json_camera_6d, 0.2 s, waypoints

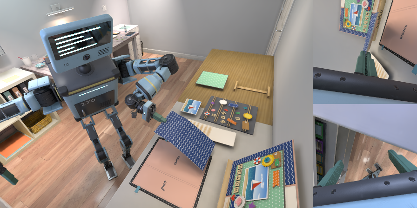R -624 325 696, 30 81 51, -95 27 13, 110. L 39 87 892, 83 48 -29, -14 68 72, 2. Base. Camera 819, -7 -77 -63
{"right": {"position": [-0.624, 0.325, 0.696], "rotation": [0.027, 0.528, -0.849, -0.955, 0.265, 0.135], "gripper": 0.110}, "left": {"position": [0.039, 0.087, 0.892], "rotation": [-0.545, 0.555, -0.629, -0.141, 0.678, 0.721], "gripper": 0.002}, "base": [0.000, 0.000, 0.000]}

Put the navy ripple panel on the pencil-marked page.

{"right": {"position": [-0.624, 0.325, 0.696], "rotation": [0.027, 0.528, -0.849, -0.955, 0.265, 0.135], "gripper": 0.110}, "left": {"position": [0.039, 0.087, 0.892], "rotation": [-0.544, 0.559, -0.626, -0.143, 0.673, 0.725], "gripper": 0.002}, "base": [0.004, -0.007, 0.000]}
